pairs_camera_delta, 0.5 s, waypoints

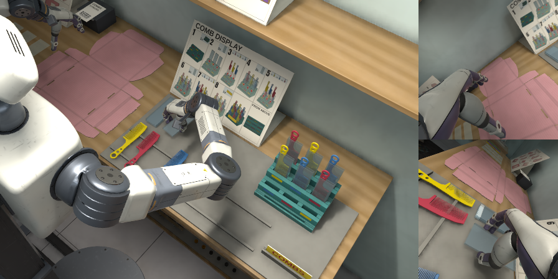R -122 -54 1544, -10 55 83, -73 -61 32, 47, tips 15 15 124, 24 76 125, 7 76 125, -10 40 60, -21 40 55. L -468 -335 1423, -4 58 81, -61 63 -48, 96, tips 15 12 123, 21 -106 124, 4 -106 125, -13 -107 122, -28 -104 102. Camera 1272, 4 -58 -81

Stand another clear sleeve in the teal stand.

R: position x=+49 y=+19 z=-94 rotation rx=+13.2 ry=+3.0 rz=+39.2 grip=-15 thumb thumb_x=+1 thumb_y=+14 thumb_z=-2 index index_x=-1 index_y=-7 index_z=-1 middle middle_x=+0 middle_y=-7 middle_z=-2 ring ring_x=+0 ring_y=+1 ring_z=-4 little little_x=+0 little_y=+1 little_z=-3 | L: position x=+1 y=+0 z=-1 rotation rx=+0.1 ry=-0.1 rz=+0.0
